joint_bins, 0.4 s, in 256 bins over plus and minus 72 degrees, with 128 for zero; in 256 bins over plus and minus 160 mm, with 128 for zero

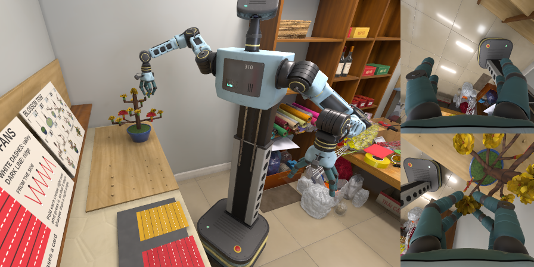R joints 56 133 -81 103 110 -69 51, 165 -626 354, 1 1 -100, 12 -99 -1, 14, tips 19 -14 131, 19 17 130, -19 18 131, -19 -16 130. L joints -38 43 40 139 59 -110 102, 259 397 286, 0 0 -100, 0 -100 0, 112, tips 19 66 131, 19 -66 131, -19 -66 131, -19 66 131. Torso joints 850. Base. Camera 928 460 751, -67 -57 -47, -65 76 2

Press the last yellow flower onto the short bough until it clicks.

129 122 123 109 131 126 119 0 128 128 128 128 128 128 128 128 128 128 128 128 128 128 128 128 128 128 128 255 128 128 128 128 128 128 128 128 128 128 128 128 128 128 128 128
